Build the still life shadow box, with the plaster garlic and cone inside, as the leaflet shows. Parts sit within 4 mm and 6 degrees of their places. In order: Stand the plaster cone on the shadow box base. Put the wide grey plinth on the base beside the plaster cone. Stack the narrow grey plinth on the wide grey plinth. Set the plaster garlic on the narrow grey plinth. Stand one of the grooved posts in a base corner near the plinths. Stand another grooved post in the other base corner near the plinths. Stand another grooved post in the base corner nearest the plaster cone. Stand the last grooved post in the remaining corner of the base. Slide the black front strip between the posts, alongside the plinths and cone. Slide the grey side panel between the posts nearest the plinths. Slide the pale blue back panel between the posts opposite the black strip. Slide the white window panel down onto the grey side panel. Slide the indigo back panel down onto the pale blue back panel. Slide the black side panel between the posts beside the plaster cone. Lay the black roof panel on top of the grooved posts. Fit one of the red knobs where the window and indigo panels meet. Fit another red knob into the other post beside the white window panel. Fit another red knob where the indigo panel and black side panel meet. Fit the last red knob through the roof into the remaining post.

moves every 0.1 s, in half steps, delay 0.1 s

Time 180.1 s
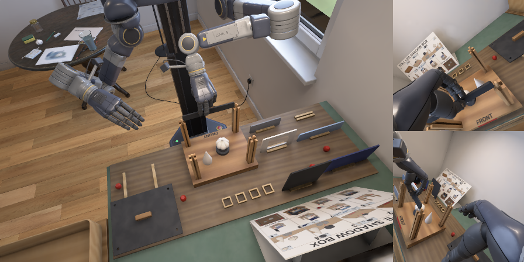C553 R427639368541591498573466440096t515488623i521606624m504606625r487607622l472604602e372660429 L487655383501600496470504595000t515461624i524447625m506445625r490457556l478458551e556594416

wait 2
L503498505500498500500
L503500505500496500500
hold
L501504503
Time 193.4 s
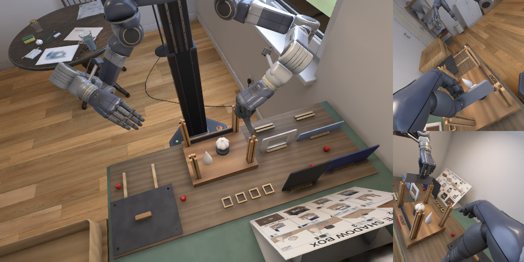C553 R427638368541591498573466440096t515488623i521606624m504606625r487607622l472604602e372660430 L525651373494600500596506527000t515460624i524445625m507445625r490457556l478458551e584622444

L499512502
L499516502
L499516502
hold
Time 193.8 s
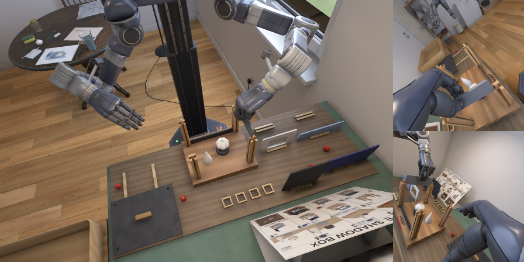C553 R427638368541591498573466440096t515488623i521606624m504606625r487607622l472604602e372660430 L525654373494600500596506527000t515460624i524445625m507445625r490457556l478458551e584624444

L501502504
Lt502487496i498508497e502494501
hold
hold
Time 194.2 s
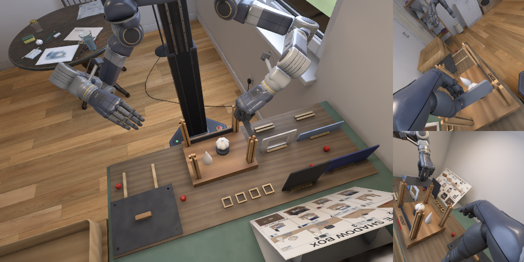C553 R427638368541591498573466440096t515488623i521606624m504606625r487607622l472604602e372660430 L525655373494600500596506527000t515461624i524445625m507445625r490457556l478458551e584624445

L499524502
L500548500
L501560503
L501562503e495528509
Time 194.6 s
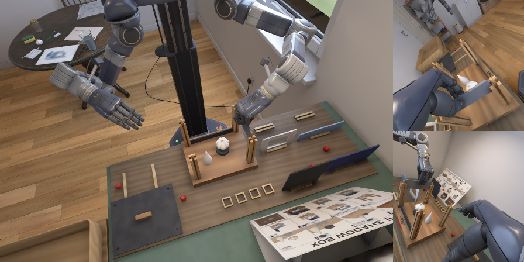C553 R427638368541591498573466440096t515488623i521606624m504606625r487607622l472604602e372660430 L525662373494600500596506527000t515461625i523445625m507445625r490457556l478458551e583627445

L501562503e494526506
L501562503e492530506
L499562502499500502500e490530505
L501560503
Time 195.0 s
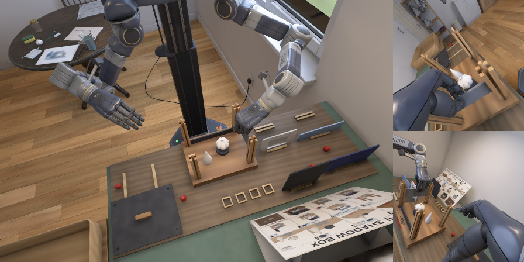C553 R427639368541591498573466440096t515488623i521606624m504606625r487607622l472604602e372660429 L525676373494600500596506527000t515461625i523445625m507445625r490457556l478458551e582633447

L501560503
L499556502
L499544502
L499530502
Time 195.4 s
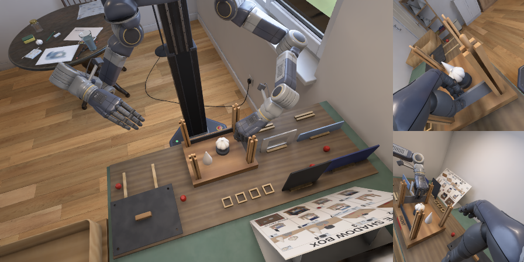C553 R427638368541591498573466440096t515488623i521606624m504606625r487607622l472604602e372660429 L525689373493600500596507527000t516461625i523445625m507445625r490457556l478458551e580640449

L501516503
hold
hold
hold
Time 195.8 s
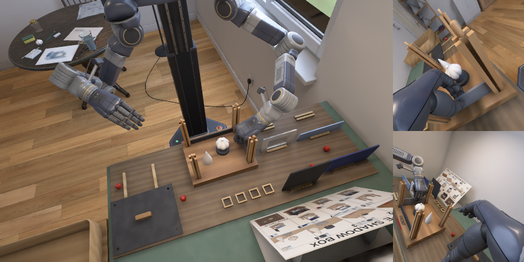C553 R427638368541591498573466440096t515488623i521606624m504606625r487607622l472604602e372660429 L525692373493600500596507527000t516461625i523445625m507445625r490457556l478458551e578642449

L499496502t501493498i499504499m500503499
Lt500501500i500501500m500501500
L499496502t500502500i500499500m500498500
L499492502t500503500i500497500m500497500
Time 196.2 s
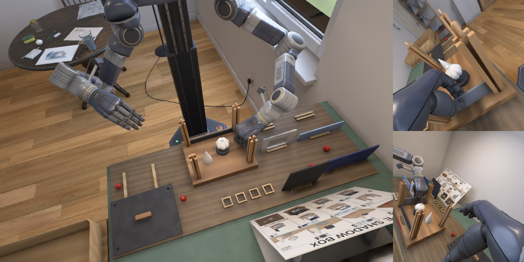C553 R427638368541591498573466440096t515488623i521606624m504606625r487607622l472604602e372660429 L525691373493600500596506527003t515462625i524445626m507445625r490457556l478458551e579642449

L501470503t500503500i500496500m500496500e508480494
L501444503500496500500t500507500i500492500m500492500r500501502l500501501
L505424504500484500500m500494500r500504504l500500503
L511412504500472500500r500501505l500501504
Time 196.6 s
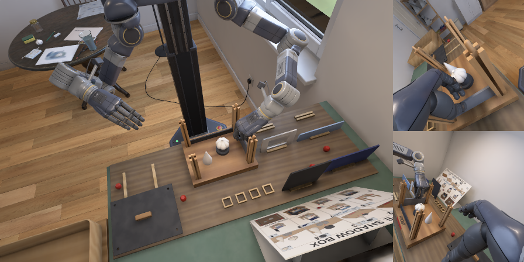C553 R427638368541591498573466440096t515488623i521606624m504606625r487607622l472604602e372660430 L525683373493600500595506530013t515467625i524439626m507439625r490457557l478459552e580639449

L525412506503466499500r500501503e530460524
L541418509503464499500r499499505l501502505e532456531
L559432512500464500500l501502503e529464541
L571446514500464500500l501501503e525472546
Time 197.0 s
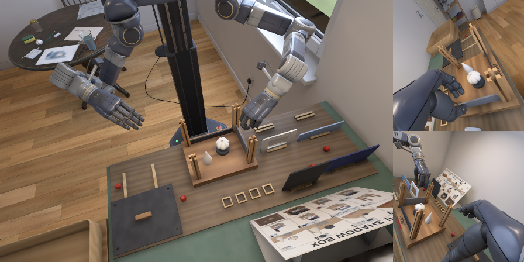C553 R427638368541591498573466440096t515488623i521606624m504606625r487607622l472604602e372660430 L532665374494600499584505553019t515470625i524436626m507436625r490459562l478460557e587630454

L583464516501464498500r500500502e522482551
L589480516501464498500l500500501e517490554
L591492516500464500500l500500501e512494554
L591500516500464500500r500501501
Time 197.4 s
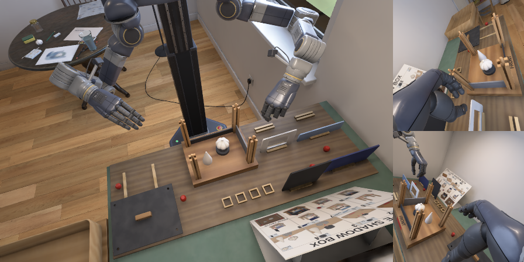C553 R427638368541591498573466440096t515488623i521606624m504606625r487607622l472604602e372660429 L551658377495600498567505574019t515470625i524436626m507436625r490459565l478461559e592626466

L591508516503464499500
L589514516503464499500
L589520516501464498500e502502540
L589524516501464498500e501502538
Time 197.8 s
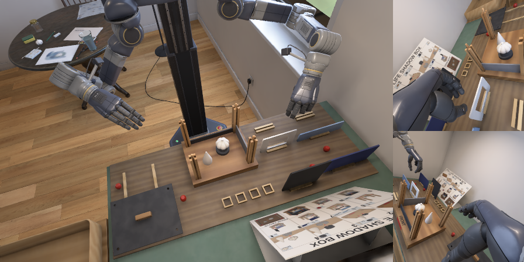C553 R427638368541591498573466440096t515488623i521606624m504606625r487607622l472604602e372660430 L571660380496600497543504590019t515470625i524436626m507436625r490460566l478461560e593627477

L588526515501466498500e497508529
L586532515501466498500e496510526
L583538516501464498500e495512523
L579544515501464498500e494514519
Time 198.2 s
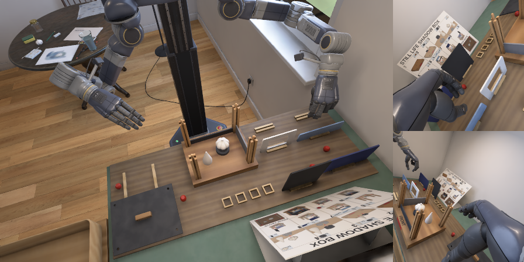C553 R427638368541591498573466440096t515488623i521606624m504606625r487607622l472604602e372660429 L590667383498600497518503598019t515470625i524436626m507436625r490460566l478461560e592629485

L572554512501464498500
L563564512501464498500
L549570509501464498500
L534572506501468498500
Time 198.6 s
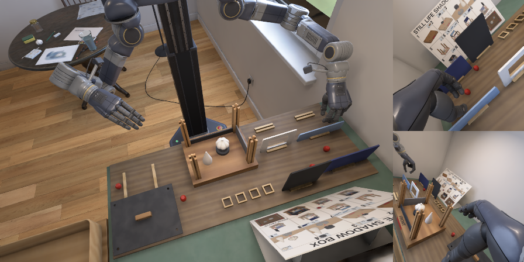C553 R427638368541591498573466440096t515488623i521606624m504606625r487607622l472604602e372660429 L606680385499600498490502600019t515470625i524436626m507436625r490460566l478461560e590633488

L517564505501476498500e490522499
L505548504501484498500
L499524502499490497500
hold
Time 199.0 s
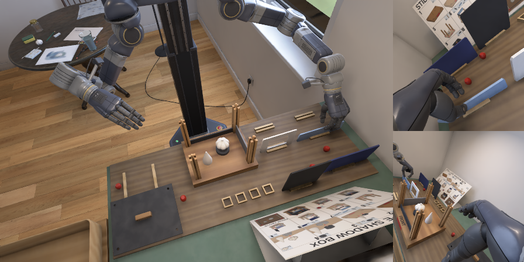C553 R427638368541591498573466440096t515488623i521606624m504606625r487607622l472604602e372660429 L610693386500600498474502597019t515470625i524436626m507436625r490460566l478461560e588638488

L499498502
hold
L499502502
L497518501502500501500
L495534503
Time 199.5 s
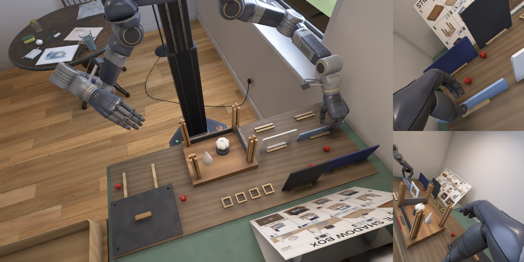C553 R427638368541591498573466440096t515488623i521606624m504606625r487607622l472604602e372660430 L610693386500600498473503596019t515470625i524436626m507436625r490460566l478461560e587639489

L495536503503500499500
L497530501
L499516502
hold
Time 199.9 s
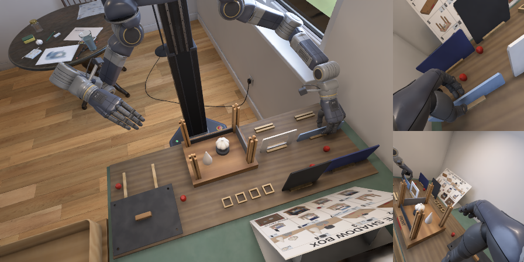C553 R427638368541591498573466440096t515488623i521606624m504606625r487607622l472604602e372660429 L609701386501600499473501596019t515470625i524436626m507436625r490460566l478461560e586642487

hold
hold
Lt500494500i500505500m500504500
Li500506500m500505500
Lt500493500i500506500m500505500
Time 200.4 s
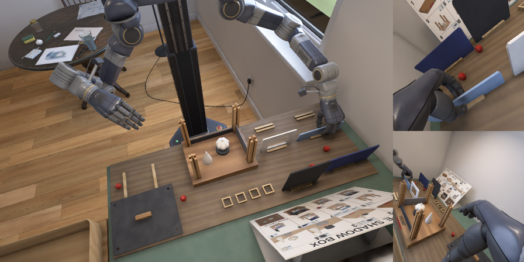C553 R427638368541591498573466440096t515488623i521606624m504606625r487607622l472604602e372660430 L609701386501600499473501596018t515469625i524437626m507437625r490460566l478461560e586643487

Lt500494500i500507500m500506500
Lt500494500i500506500m500505500
Lt500494500i500507500m500506500
Lt500498499i500502499m499506500
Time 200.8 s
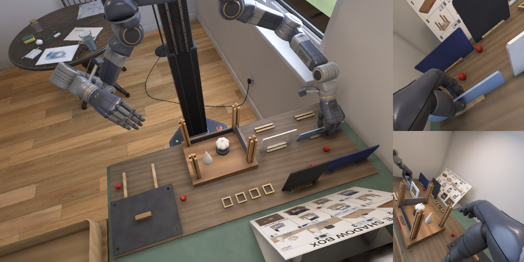C553 R427638368541591498573466440096t515488623i521606624m504606625r487607622l472604602e372660429 L609701386501600499473501596003t515462625i524444626m507444626r490460566l478461560e586643487

Lt500492497i499505498m499502498
Lt501486495i498506497m499503497r500500497l501500498
Lt501482493i498507497m500504496
Lt502483494m500506497r500500497l501499497
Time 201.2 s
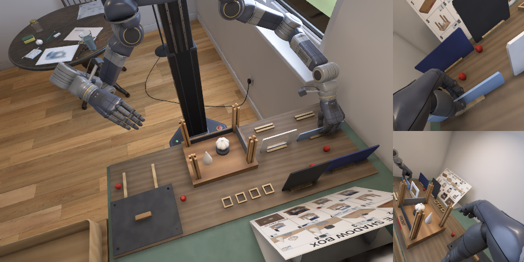C553 R427638368541591498573466440096t515488623i521606624m504606625r487607622l472604602e372660429 L609701386501600499473501596001t515462625i524446626m506445625r490460565l478461559e586643487

L497496501t502485495i498508497r500500497l501500497
L497488501i498509497
L499464502r500500497l500500498e512480502
L499440502e516468503
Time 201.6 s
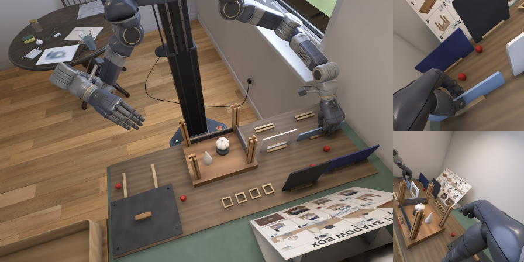C553 R427638368541591498573466440096t515488623i521606624m504606625r487607622l472604602e372660430 L609700386501600499473501596000t515460625i524445626m507445625r490460561l479461556e586643487

L496418501r500499497l500500498e518462502
L490402499e519456500
L482396496r500499497l500499498e520452496
L477394493e520448490
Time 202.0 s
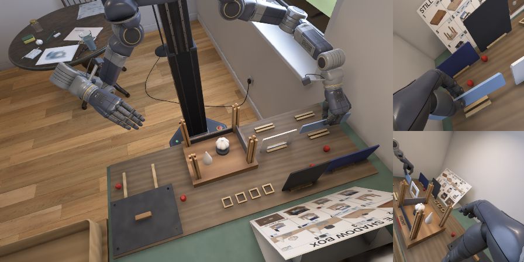C553 R427638368541591498573466440096t515488623i521606624m504606625r487607622l472604602e372660429 L608684386501600499473501596000t515461625i524446626m507445625r490459559l479460553e590634489

L466398489e518450483
L459402485r500499499l500499499e515450478
L447410481e513450471
L436416478e511452466
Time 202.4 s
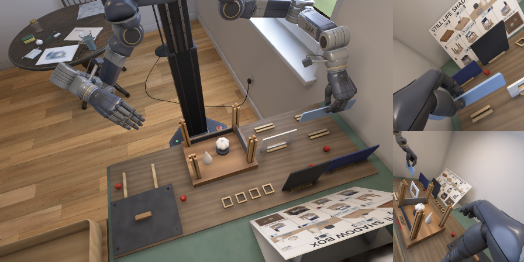C553 R427638368541591498573466440096t515488623i521606624m504606625r487607622l472604602e372660429 L602661383501600499473501596000t515461625i524446626m507445625r490459557l478459552e594623486

L422428473501500503500r500499499e508458456
L413442470e504464449
L407456468e500464441
L405466468e497468438
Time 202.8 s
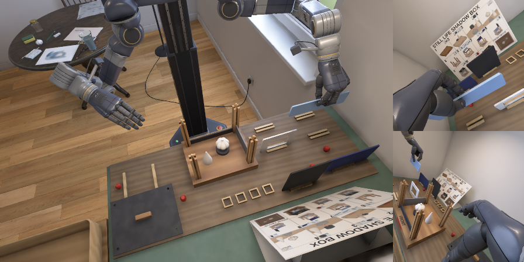C553 R427638368541591498573466440096t515488623i521606624m504606625r487607622l472604602e372660429 L585646377500600500473500596000t515461625i524446626m507445625r490457556l478459551e595614477

L401476467e491474430
L400484464e487478429
L398494464e481480422
L398498465e474484418
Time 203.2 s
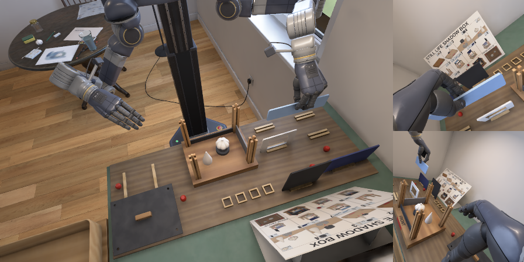C553 R427638368541591498573466440096t515488623i521606624m504606625r487607622l472604602e372660430 L564640369500600500473500596000t515461625i524446626m507445625r490457556l478459551e593608463

L398502465e466488416
L400500464e460490416
L400502466e453486418
L400502466e448490420
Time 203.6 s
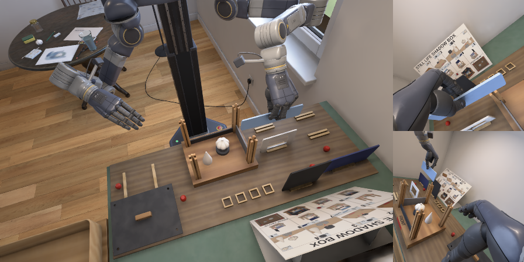C553 R427638368541591498573466440096t515488623i521606624m504606625r487607622l472604602e372660429 L542641361500600500473500596000t515461625i524446626m507445625r490457556l478459551e586604445

L400502466e441494422
L400502466e435494427
L403504467e428490431
L410504467
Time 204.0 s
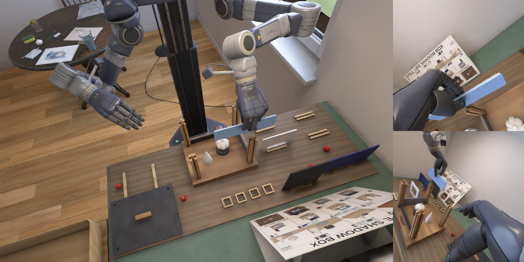C553 R427639368541591498573466440096t515488623i521606624m504606625r487607622l472604602e372660430 L519642353500600500473500596000t515461625i524446626m507445625r490457556l478459551e573602427

L432512476
L457518489
L482512496
hold
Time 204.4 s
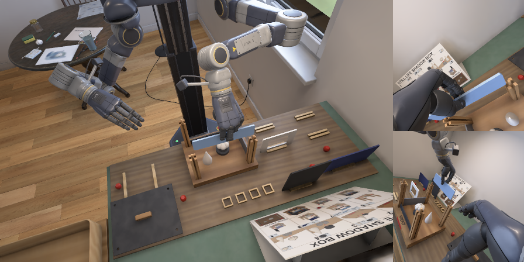C553 R427639368541591498573466440096t515488623i521606624m504606625r487607622l472604602e372660429 L504644347500600500473500596000t515461625i524446626m507445625r490457556l478459551e561602418

hold
hold
L503506505496496501500
L505514506494492500500
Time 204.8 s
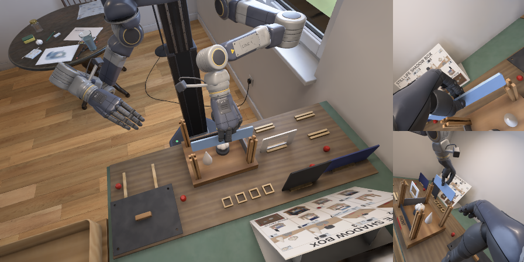C553 R427638368541591498573466440096t515488623i521606624m504606625r487607622l472604602e372660430 L503645346500600500473500596000t515461625i524446626m507445625r490457556l478459551e561603417

L505524504496494501500
L503528503
L503518505e498504499
hold
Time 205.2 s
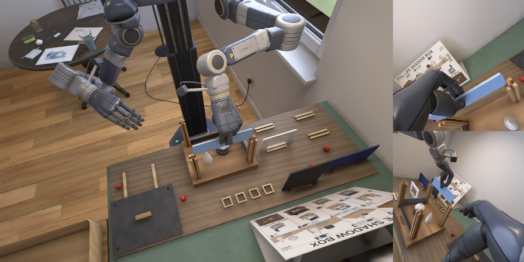C553 R427639368541591498573466440096t515488623i521606624m504606625r487607622l472604602e372660430 L504650347499600497469503595000t515461625i524446626m507445625r490457556l478459551e562606418

hold
hold
L501500503500500500500
L502502501
L499508502
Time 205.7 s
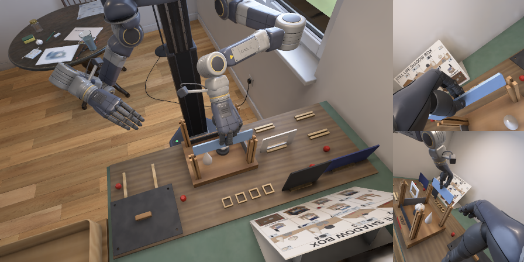C553 R427638368541591498573466440096t515488623i521606624m504606625r487607622l472604602e372660429 L504651347500600497469503595000t515461625i524446626m507445625r490457556l478459551e562605418

L499512502
L501516503
L503516503
hold
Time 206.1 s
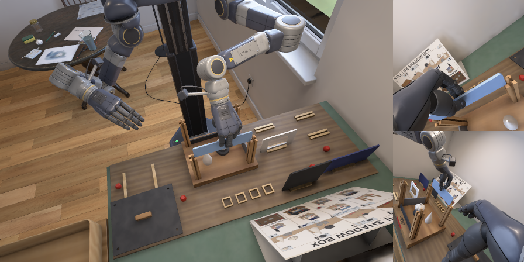C553 R427639368541591498573466440096t515488623i521606624m504606625r487607622l472604602e372660429 L503653347500600497469503595000t515461625i524446626m507445625r490457556l478459551e562607418

hold
hold
hold
L501524503
L501550503
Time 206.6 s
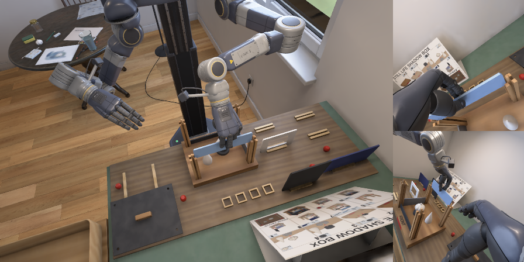C553 R427639368541591498573466440096t515488623i521606624m504606625r487607622l472604602e372660429 L504655347500600497469503595000t515461625i524446626m507445625r490457556l478459551e562608418

L501562503500498500500e494526498
L499562502
L499562504500500500500
L501562504
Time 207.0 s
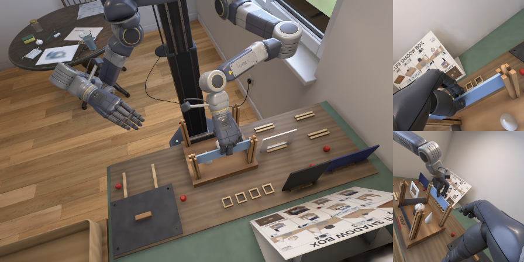C553 R427638368541591498573466440096t515488623i521606624m504606625r487607622l472604602e372660430 L504667346500600497468502595000t515461625i524446626m507445625r490457556l478459551e561613418

L501562503e492528499
L501562503
L501560503
L501558503501500498500
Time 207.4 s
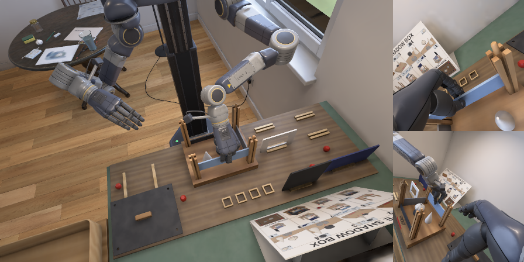C553 R427639368541591498573466440096t515488623i521606624m504606625r487607622l472604602e372660430 L503681347500600498469502595000t515461625i524446626m507445625r490457556l478459551e560620418

L501546503
L501530504t503485494e494512500
L501514504e496502499
hold
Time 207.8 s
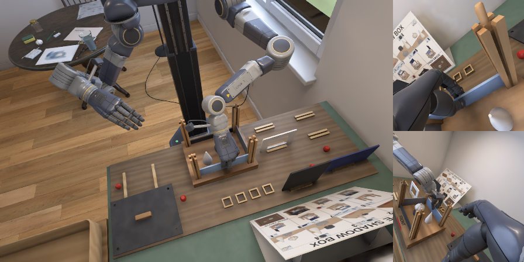C553 R427638368541591498573466440096t515488623i521606624m504606625r487607622l472604602e372660429 L503692347501600498469502595000t515461625i524446626m507445625r490457556l478459551e558626419

hold
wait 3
L501498503t501492498i499504499m499503499
Lt500499500i500501500m500501500
L501496503t500502500i500499500m500499500
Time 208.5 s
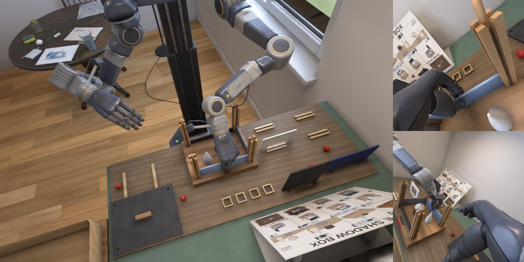C553 R427639368541591498573466440096t515488623i521606624m504606625r487607622l472604602e372660430 L503692347501600498469502595001t515461625i524446626m506445625r490457556l478459551e558625419

L501492503t500502500i500497500m500497500
L501470503t500503500i500495500m500496500
L501444503t500507499i500491499m500492499r500501502l500500501
L505418504m500494499r500503503l500501504e513460498
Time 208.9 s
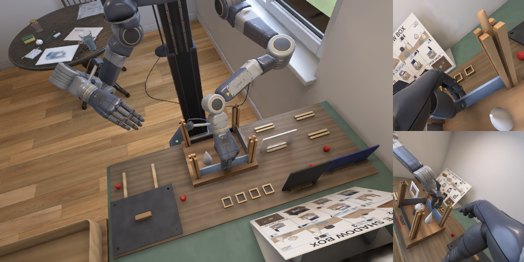C553 R427639368541591498573466440096t515488623i521606624m504606625r487607622l472604602e372660430 L503688347501600498469502595008t515464625i524442626m507441626r490457556l478459551e558624419

L510404507m500496500r500502506l500501503e517450499
L520400510r500501504l501502505e527452508
L531404516500502500500i499500500r500500503l501500503e529452513
L548412521i500501500r500500502l500500503e540456525
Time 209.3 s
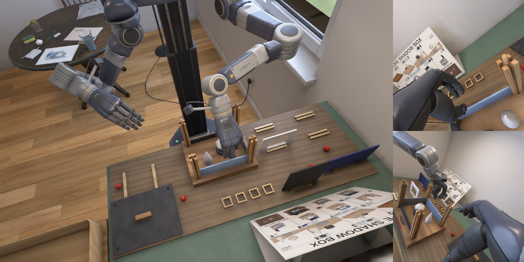C553 R427639368541591498573466440096t515488623i521606624m504606625r487607622l472604602e372660430 L506667348501600498469502595019t515470624i524435625m507436625r490460561l478460556e563615419

L562422528502502501500r500500502l500500502e552464540
L575436534r500500502e558472550
L582452539r500500502e561482559
L587468542502502501500r500500502l501500501e560492567
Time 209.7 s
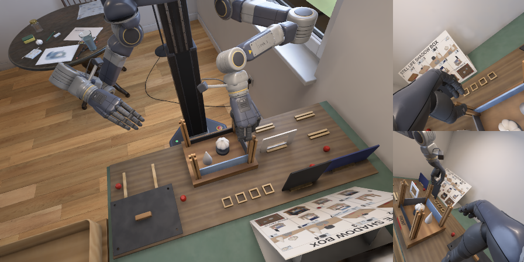C553 R427639368541591498573466440096t515488623i521606624m504606625r487607622l472604602e372660430 L521652354501600498470502595019t515470624i524436625m507436625r490460564l478460558e573606427

L593482544r500500502e558500575
L596496543e554506582
L594508542500502500500l500501501e548512587
L588526540e539522584
